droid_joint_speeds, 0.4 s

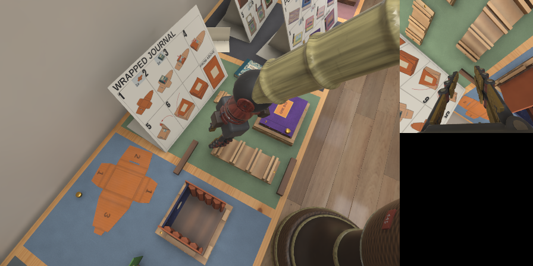R joints -7 31 34 80 1 19 -45, 712 90 125, 27 4 -96, -75 63 -18, 40. Torso joints 335. Base. Camera 551 351 747, 29 -34 -89, -79 -61 -3

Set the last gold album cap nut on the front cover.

[-0.15, 0.31, -0.17, -0.37, -0.09, 0.29, -0.77, 0.70, 0.000, 0.000, 0.000, 0.000]
